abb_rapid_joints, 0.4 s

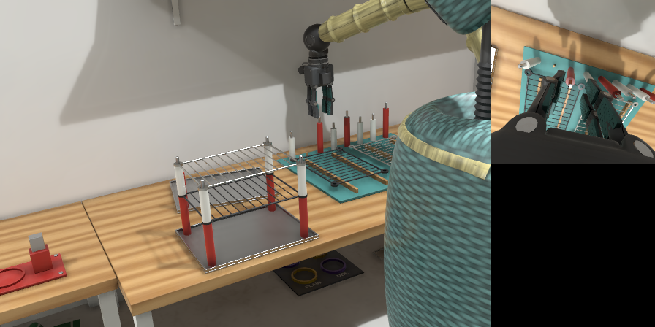R joints 136 29 22 78 -40 -69 26, 862 -379 157, 0 -2 -100, -20 -98 2, 39. Torso joints 531. Base. Camera -422 780 651, 78 -52 -36, -58 -81 -8
MoveAbsJ [136.1,29.0,22.0,78.0,-39.8,-68.8,25.6], vmax, fine, tool0;
g_MoveTo 38.6;
Set_torso [531.4];
Set_base [0.0,0.0,0.0];

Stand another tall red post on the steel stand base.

MoveAbsJ [133.9,28.8,21.3,79.6,-40.4,-64.7,26.4], vmax, fine, tool0;
